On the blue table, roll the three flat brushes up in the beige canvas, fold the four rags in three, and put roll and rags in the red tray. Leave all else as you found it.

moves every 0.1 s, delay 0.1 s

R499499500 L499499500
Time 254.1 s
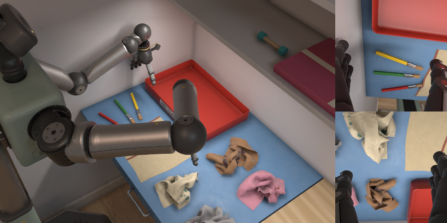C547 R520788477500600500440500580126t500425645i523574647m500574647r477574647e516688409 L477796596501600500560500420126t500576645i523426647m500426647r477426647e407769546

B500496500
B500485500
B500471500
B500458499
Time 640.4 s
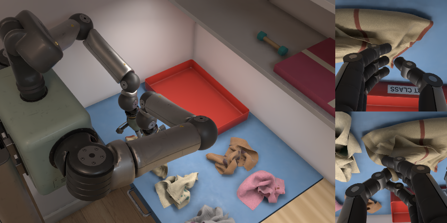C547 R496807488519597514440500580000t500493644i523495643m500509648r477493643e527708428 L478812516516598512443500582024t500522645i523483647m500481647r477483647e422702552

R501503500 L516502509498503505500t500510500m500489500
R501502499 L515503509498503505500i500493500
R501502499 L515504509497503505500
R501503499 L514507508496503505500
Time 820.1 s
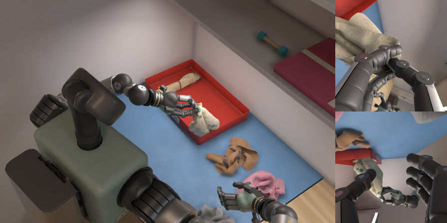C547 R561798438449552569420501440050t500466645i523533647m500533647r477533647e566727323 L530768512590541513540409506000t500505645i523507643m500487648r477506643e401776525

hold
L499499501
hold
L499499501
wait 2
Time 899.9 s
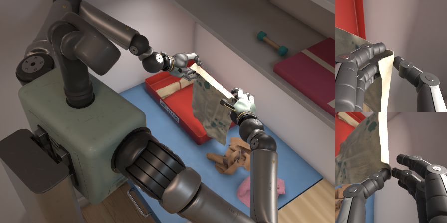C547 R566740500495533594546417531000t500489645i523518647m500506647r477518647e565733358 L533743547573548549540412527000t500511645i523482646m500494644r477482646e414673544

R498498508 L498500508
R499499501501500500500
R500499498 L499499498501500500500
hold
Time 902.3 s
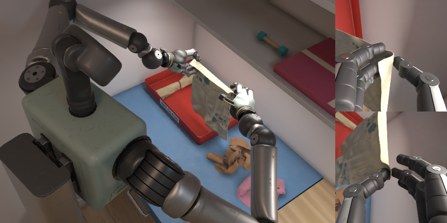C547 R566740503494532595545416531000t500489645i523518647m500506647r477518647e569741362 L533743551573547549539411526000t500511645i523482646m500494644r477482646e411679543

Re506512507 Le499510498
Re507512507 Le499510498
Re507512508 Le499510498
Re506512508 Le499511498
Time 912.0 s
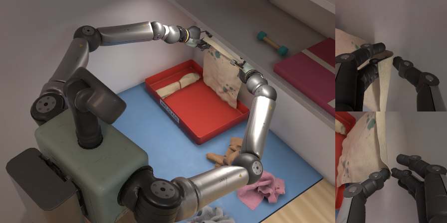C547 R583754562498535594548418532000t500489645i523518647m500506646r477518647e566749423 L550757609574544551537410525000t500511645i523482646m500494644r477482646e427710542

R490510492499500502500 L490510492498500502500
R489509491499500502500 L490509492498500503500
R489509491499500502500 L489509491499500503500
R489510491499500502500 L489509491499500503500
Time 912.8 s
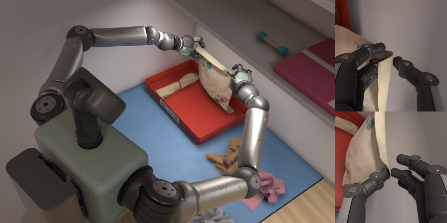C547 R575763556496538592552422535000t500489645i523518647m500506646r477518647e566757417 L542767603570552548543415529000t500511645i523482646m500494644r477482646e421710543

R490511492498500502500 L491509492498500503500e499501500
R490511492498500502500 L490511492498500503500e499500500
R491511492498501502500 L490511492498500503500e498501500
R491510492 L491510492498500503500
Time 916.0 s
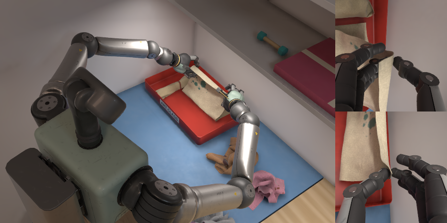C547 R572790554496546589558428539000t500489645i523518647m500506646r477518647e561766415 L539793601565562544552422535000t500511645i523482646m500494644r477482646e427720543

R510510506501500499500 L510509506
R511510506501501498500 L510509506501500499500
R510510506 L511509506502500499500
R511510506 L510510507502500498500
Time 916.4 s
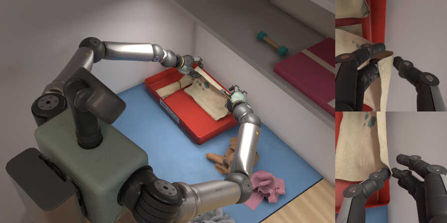C547 R577795558498545589557427538000t500489645i523518647m500506646r477518647e560765419 L544798605566561545550421534000t500511645i523482646m500494644r477482646e433724542

R511510506500500499500 L510510507
R510509506 L510510506501500499500
R510509506500501499500 L510509506501500499500
R508508504501501499500 L508506504501500498500
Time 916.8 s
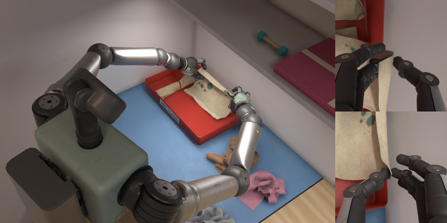C547 R582800561499545589556426538000t500489645i523518647m500506646r477518647e557762425 L549803608567559545549419533000t500511645i523482646m500494644r477482646e440730539

R506504502 L505504502
R502501500500500499500 L502501501
R500499499
hold
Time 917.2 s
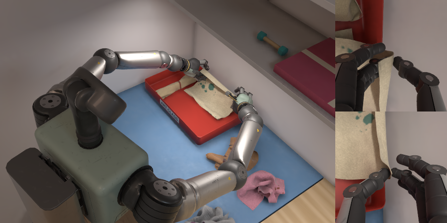C547 R584802563500545589555425538000t500489645i523518647m500506646r477518647e556761427 L551805610568557546548418532000t500511645i523482646m500494644r477482646e443732538

hold
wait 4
R499501499 L500501499
R499503499 L500503500500500501500
R499504500499501501500 L500504500
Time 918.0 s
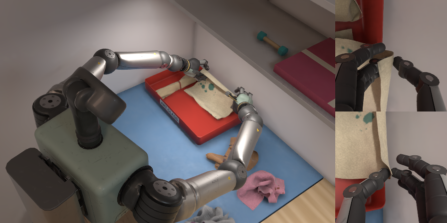C547 R584803563500545589555426538000t500489645i523518647m500506646r477518647e556761428 L551806610568558546548418532000t500511645i523482646m500494644r477482646e444733537

R499505500 L499503499
R498504499 L499504499
R498504499 L499504499500499501500
R499504499499501501500 L499503499
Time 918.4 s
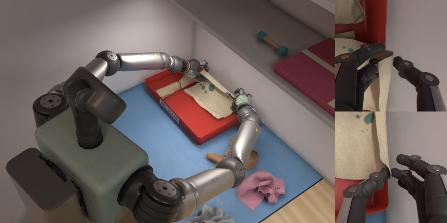C547 R584805564500546589556426538000t500489645i523518647m500506646r477518647e555761429 L551808611567558546548419532000t500511645i523482646m500494644r477482646e445735537

R498503498498501502500 L498503499499500501500
R497503497498501502500 L497504498498500502500
R496503498498501502500 L497503498499500502500
R496503497498500502500 L497502497499500502500
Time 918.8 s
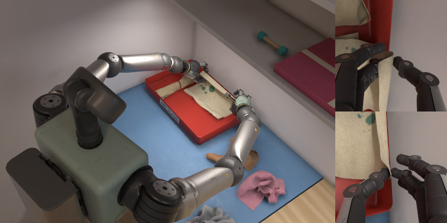C547 R583807564500548588558429539000t500489645i523518647m500506646r477518647e554760431 L551810611566561545550421534000t500511645i523482646m500494644r477482646e446735536

R495502497 L496502497499500502500
R495502496499500501500 L496501497499500502500
R495502495498501502500 L495501496
R496502496 L495501496499500501500
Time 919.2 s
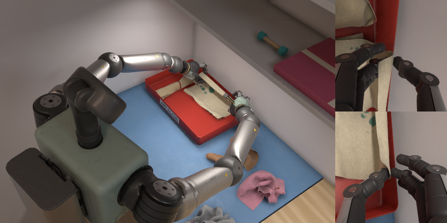C547 R582809563499550586560431541000t500489645i523518647m500506646r477518647e554761430 L550812610564563544552422535000t500511645i523482646m500494644r477482646e446735536

R495502496499501501500 L495501497499500502500
R495502496499500502500 L496501497499500502500
R496502496498500502500 L496501496
R495501496 L496501496499500501500
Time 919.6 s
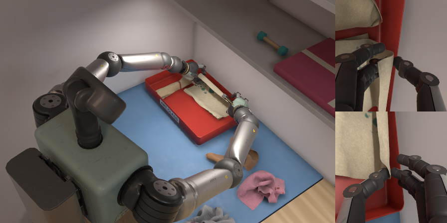C547 R580811562498552585562434542000t500489645i523518647m500506646r477518647e553762430 L548813609563565543554424536000t500511645i523482646m500494644r477482646e445735537

R494501496499500501500 L495501497499500502500
R495502496498501502500 L496501497499500502500
R496501496498501503500 L496501496499500502500
R495502496498500503500 L496501496499500502500
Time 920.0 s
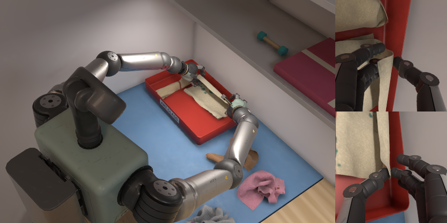C547 R578812561498555584564436543000t500489645i523518647m500506646r477518647e553763429 L547814609561567542556426538000t500511645i523482646m500494644r477482646e445734537

R495502496498500502500 L495501497498500503500
R495501496498501502500 L495501497498500503500
R495502496497501503500 L496501496499500502500
R495502496497500503500 L496501496499500502500
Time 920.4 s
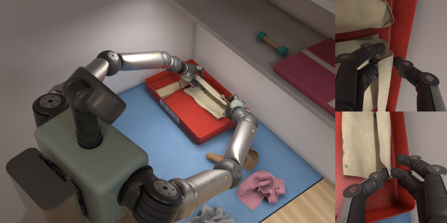C547 R576814560497557582567440545000t500489645i523518647m500506646r477518647e553763430 L545815608558571540559429539000t500511645i523482646m500494644r477482646e445733537

R495502496498500502500 L496501497498500502500
R496502496498501502500 L496500496498500502500
R496502496498501502500 L496501495499500503500
R495501496498500502500 L496501496499500503500
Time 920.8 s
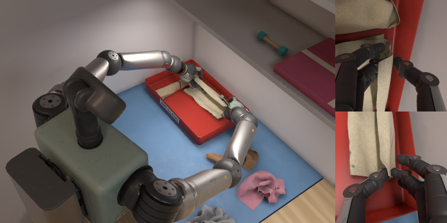C547 R575815559495560580569445546000t500489645i523518647m500506646r477518647e553763430 L543816607556573538561432541000t500511645i523482646m500494644r477482646e446733537

R495501496497500503500 L496501496498500502500
R496501496497500503500 L495501496498500502500
R495501496498500503500 L495500497499500502500
R495502496498501502500 L496501496499500503500
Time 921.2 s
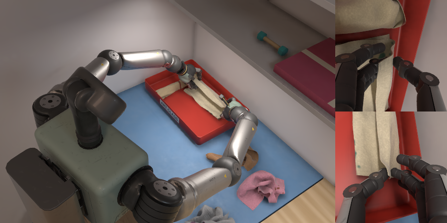C547 R573816558493563577571449548000t500489645i523518647m500506646r477518647e552762431 L542818606554576536563435543000t500511645i523482646m500494644r477482646e446732536

R495502495497501502500 L496501496498500503500
R495502495497500503500 L496500496498500503500
R495501496498500503500 L495500497498500503500
R494501496498500502500 L495501496498500503500
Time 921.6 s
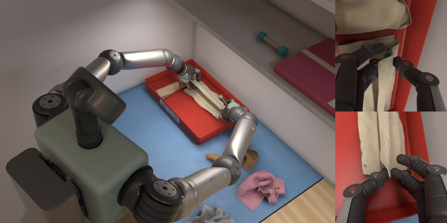C547 R571818557491566575573454550000t500489645i523518647m500506646r477518647e552761432 L540818605550579534566439544000t500511645i523482646m500494644r477482646e448732536

R495502495497500503500 L495501496498500503500
R495501496497501503500 L496500496498500503500
R495501496498501503500 L496500496498500504500
R495501495498500503500 L495500495498500504500
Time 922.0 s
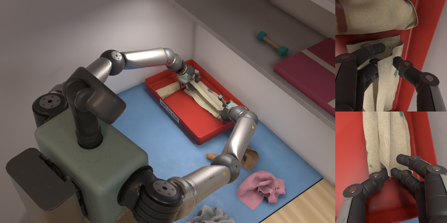C547 R569819556489569572576459551000t500489645i523518647m500506646r477518647e551760433 L539820604546583531569444546000t500511645i523482646m500494644r477482646e451732534

R496501495498500502500 L495500495498500503500
R495501496497500502500 L495500496498500503500
R494501496497500503500 L495500496498500504500
R495500496498500503500 L495500496498500504500
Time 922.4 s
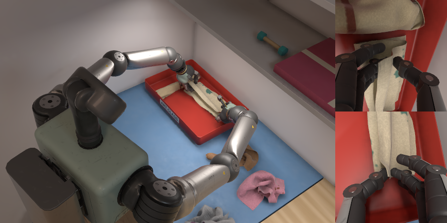C547 R568820555486571569577464552000t500489645i523518647m500506646r477518647e550759435 L537820603542586529571449548000t500511645i523482646m500494644r477482646e454732533

R495501494498500503500 L495500495498500503500
R494501495497501503500 L495500495498500503500
R496500496 L496499496499500503500
hold
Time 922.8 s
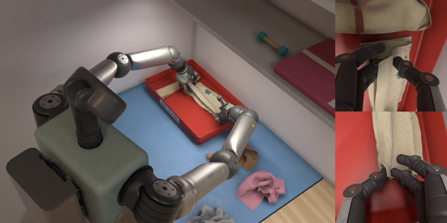C547 R566821554484573567579469553000t500489645i523518647m500506646r477518647e550758436 L536821602538589526574454550000t500511645i523482646m500494644r477482646e457732531

hold
hold
hold
hold
L497498496
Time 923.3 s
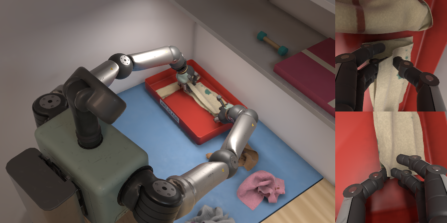C547 R566821554484573567579469553000t500489645i523518647m500506646r477518647e550758436 L536821602537589526574455550000t500511645i523482646m500494644r477482646e457732531

hold
hold
hold
hold
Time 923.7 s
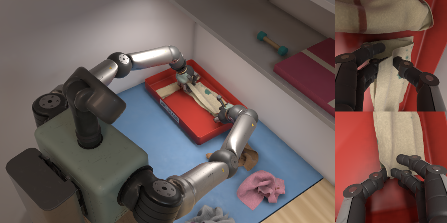C547 R566821554484573567579469553000t500489645i523518647m500506646r477518647e550758436 L535821602537589526574455550000t500511645i523482646m500494644r477482646e456732531

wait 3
Lr500495500
Lr500494501
Lr500493501
Lr500493500
Lr500494500
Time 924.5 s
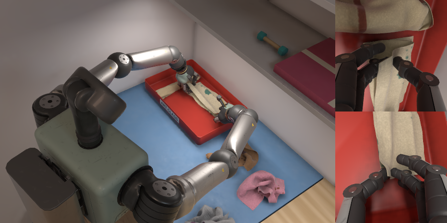C547 R566821554484573567579469553000t500489645i523518647m500506646r477518647e550758436 L535821602537589526574455550000t500511645i523482646m500494644r477476647e456732531

Lr500494500
Lr500493500
Lr500493500
Lr500493500
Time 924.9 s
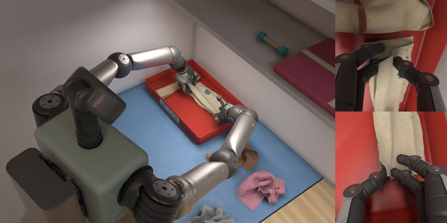C547 R566821554484573567579469553000t500489645i523518647m500506646r477518647e550758436 L535821602537589526574455550000t500511645i523482646m500494644r477469647e456732531

Lr500493500
Lr500493499
hold
Lt500507499m500495502
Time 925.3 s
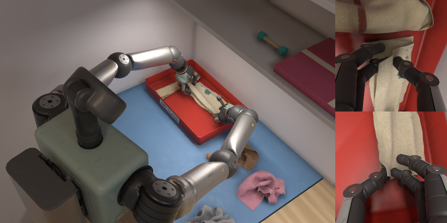C547 R566821554484573567579469553000t500489645i523518647m500506646r477518647e550758436 L535821602537589526574455550000t500511645i523482646m500494644r477461647e456732531

Lt500506499r500499500
Lt500507499
Lt500509500
Lt500510501m500499501
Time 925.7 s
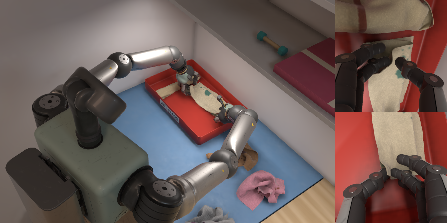C547 R566821554484573567579469553000t500489645i523518647m500506646r477518647e550758436 L535821602537589526574455550010t500517644i523482646m500489646r477459646e456732531

Lt500510501
Lt500510500
Lt500507500
hold
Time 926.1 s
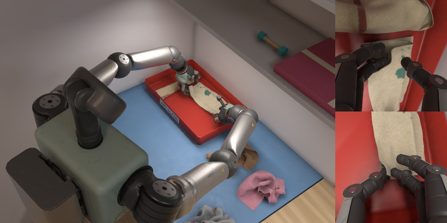C547 R566821554484573567579469553000t500489645i523518647m500506646r477518647e550758436 L535821602537589526574455550022t500528645i523482646m500488647r477459646e456732531

hold
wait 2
L497498499
L496498501
L495498502
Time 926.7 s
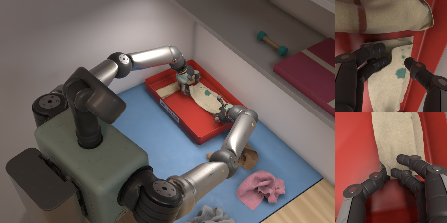C547 R566821554484573567579469553000t500489645i523518647m500506646r477518647e550758436 L535821602537589526574455550025t500531645i523482646m500488647r477459646e456732531

L495497502
L495496502
L495496501
L495496501
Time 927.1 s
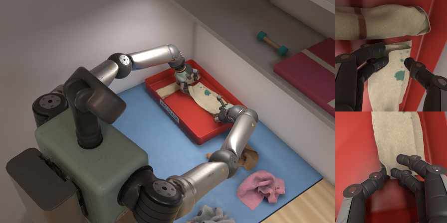C547 R566821554484573567579469553000t500489645i523518647m500506646r477518647e550758436 L534820604537589526574455550025t500531645i523482646m500488647r477459646e456732531

L495496502
L496495501
L496495500
L495494500
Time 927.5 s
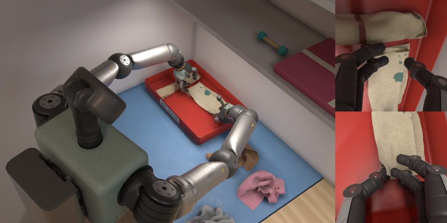C547 R566821554484573567579469553000t500489645i523518647m500506646r477518647e550758436 L533819606537589525574455550025t500531645i523482646m500489647r477459646e457732531

L495494500
L496495500
L497497498
L498498497
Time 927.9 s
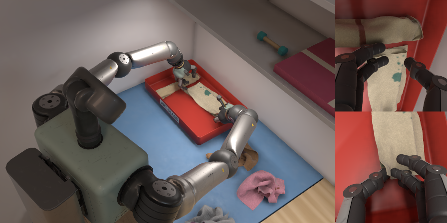C547 R566821554484573567579469553000t500489645i523518647m500506646r477518647e550758436 L531817607537589526574455550025t500531645i523482646m500489647r477459646e456731531

hold
hold
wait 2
Rt500495500i500505500m500504500r500505500
hold
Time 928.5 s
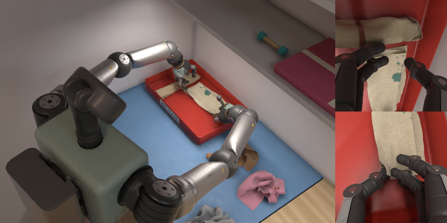C547 R566821554484573567579469553000t500488645i523519647m500507646r477519647e550758436 L532817607537589526574455550025t500531645i523482646m500489647r477459646e456731531

Ri500505500r500505500
Ri500504500m500504500
Rm500504499
Rt500499500m500504499
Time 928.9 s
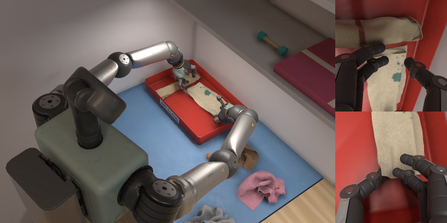C547 R566821554484573567579469553009t500484645i523524647m500511646r477524647e550758436 L532817607537589526574455550025t500531645i523482646m500489647r477459646e456731531

Rm500505500
Rm500506501
Rm500506501
Rm500506501
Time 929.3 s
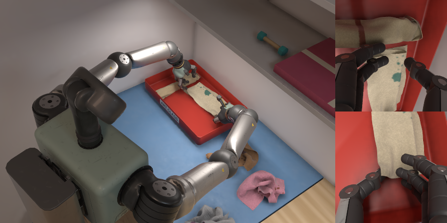C547 R566821554484573567579469553016t500484645i523525647m500517646r477524647e550758436 L532817607537589526574455550025t500531645i523482646m500489647r477459646e456731531

Rm500506501
Rm500506500
Rm500506500
R499498496m500506500
